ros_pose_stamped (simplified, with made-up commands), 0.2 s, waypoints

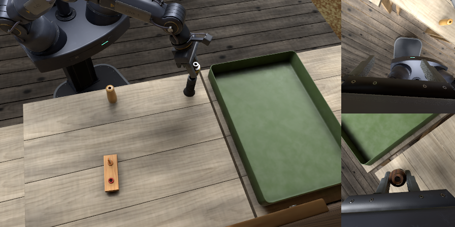R 602 186 145, 35 23 -91, 56 -83 0, 34. L 325 193 356, 0 0 -100, 0 -100 0, 110. Base. Camera 968 -289 904, -33 34 -88, 64 77 6
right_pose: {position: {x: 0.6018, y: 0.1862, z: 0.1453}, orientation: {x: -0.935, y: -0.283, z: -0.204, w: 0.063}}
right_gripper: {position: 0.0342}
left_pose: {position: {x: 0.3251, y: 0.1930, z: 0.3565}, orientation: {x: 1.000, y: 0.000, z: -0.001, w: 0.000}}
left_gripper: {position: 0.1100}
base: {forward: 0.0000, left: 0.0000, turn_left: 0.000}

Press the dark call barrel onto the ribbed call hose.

right_pose: {position: {x: 0.6016, y: 0.1863, z: 0.1430}, orientation: {x: -0.935, y: -0.284, z: -0.204, w: 0.063}}
right_gripper: {position: 0.0000}
left_pose: {position: {x: 0.3251, y: 0.1931, z: 0.3564}, orientation: {x: 1.000, y: 0.000, z: -0.001, w: 0.000}}
